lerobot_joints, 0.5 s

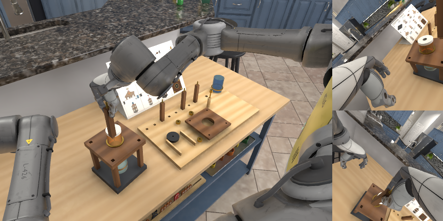R joints 81 17 -70 103 46 -104 100, 612 120 381, -1 -1 -100, 99 -11 -1, 5, tips 16 35 134, 17 63 135, 7 49 68, -11 46 60. L joints 47 55 -44 93 70 -58 0, 726 288 262, 0 0 -100, -77 63 0, 60, tips 12 -13 134, 26 -89 135, 7 -89 135, -11 -44 71. Torso joints 861. Base. Camera 186 463 836, 42 -64 -65, -83 -56 2
{"right_j1.pos": 80.5, "right_j2.pos": 17.2, "right_j3.pos": -69.9, "right_j4.pos": 103.2, "right_j5.pos": 45.5, "right_j6.pos": -103.5, "right_j7.pos": 100.0, "right_grip.pos": 5, "right_thumb_x.pos": 16.0, "right_thumb_y.pos": 35.1, "right_thumb_z.pos": 133.8, "right_index_x.pos": 17.0, "right_index_y.pos": 63.4, "right_index_z.pos": 135.0, "right_middle_x.pos": 7.2, "right_middle_y.pos": 48.9, "right_middle_z.pos": 67.8, "right_ring_x.pos": -10.7, "right_ring_y.pos": 46.4, "right_ring_z.pos": 60.1, "left_j1.pos": 47.1, "left_j2.pos": 55.0, "left_j3.pos": -43.7, "left_j4.pos": 93.4, "left_j5.pos": 70.4, "left_j6.pos": -58.1, "left_j7.pos": 0.3, "left_grip.pos": 58, "left_thumb_x.pos": 12.4, "left_thumb_y.pos": -12.9, "left_thumb_z.pos": 133.6, "left_index_x.pos": 25.7, "left_index_y.pos": -88.7, "left_index_z.pos": 135.1, "left_middle_x.pos": 6.6, "left_middle_y.pos": -88.8, "left_middle_z.pos": 135.1, "left_ring_x.pos": -10.7, "left_ring_y.pos": -43.8, "left_ring_z.pos": 71.4, "t1.pos": 861.4, "forward.pos": 0.0, "left.pos": 0.0, "turn_left.pos": 0.0}

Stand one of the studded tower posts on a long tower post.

{"right_j1.pos": 75.9, "right_j2.pos": 13.1, "right_j3.pos": -76.7, "right_j4.pos": 98.5, "right_j5.pos": 39.1, "right_j6.pos": -98.0, "right_j7.pos": 102.8, "right_grip.pos": 0, "right_thumb_x.pos": 17.9, "right_thumb_y.pos": 55.3, "right_thumb_z.pos": 126.9, "right_index_x.pos": 20.2, "right_index_y.pos": 43.4, "right_index_z.pos": 127.0, "right_middle_x.pos": 7.2, "right_middle_y.pos": 48.4, "right_middle_z.pos": 68.1, "right_ring_x.pos": -10.7, "right_ring_y.pos": 45.7, "right_ring_z.pos": 60.7, "left_j1.pos": 47.1, "left_j2.pos": 55.0, "left_j3.pos": -43.7, "left_j4.pos": 93.5, "left_j5.pos": 70.3, "left_j6.pos": -58.1, "left_j7.pos": 0.3, "left_grip.pos": 58, "left_thumb_x.pos": 12.6, "left_thumb_y.pos": -12.1, "left_thumb_z.pos": 133.6, "left_index_x.pos": 25.2, "left_index_y.pos": -89.3, "left_index_z.pos": 134.9, "left_middle_x.pos": 6.6, "left_middle_y.pos": -88.6, "left_middle_z.pos": 134.8, "left_ring_x.pos": -10.7, "left_ring_y.pos": -43.8, "left_ring_z.pos": 71.5, "t1.pos": 861.0, "forward.pos": 0.0, "left.pos": 0.0, "turn_left.pos": 0.0}
